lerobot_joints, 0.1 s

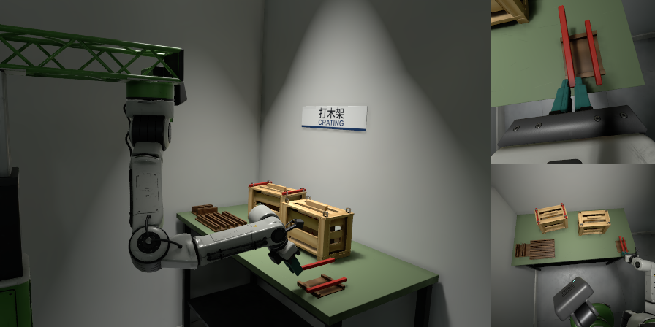R joints 117 41 -95 108 -131 64 -13, 717 -259 872, 60 0 -80, 1 -100 1, 12. Torso joints 494. Base. Camera 1 -1080 1355, 53 84 -14, 85 -53 3
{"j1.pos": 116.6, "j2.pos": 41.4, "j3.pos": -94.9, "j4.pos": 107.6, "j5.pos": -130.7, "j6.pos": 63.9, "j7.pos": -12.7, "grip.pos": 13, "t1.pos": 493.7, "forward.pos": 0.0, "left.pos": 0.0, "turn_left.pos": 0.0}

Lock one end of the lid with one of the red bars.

{"j1.pos": 116.4, "j2.pos": 41.3, "j3.pos": -94.8, "j4.pos": 108.1, "j5.pos": -131.0, "j6.pos": 64.3, "j7.pos": -12.2, "grip.pos": 0, "t1.pos": 493.8, "forward.pos": 0.0, "left.pos": 0.0, "turn_left.pos": 0.0}
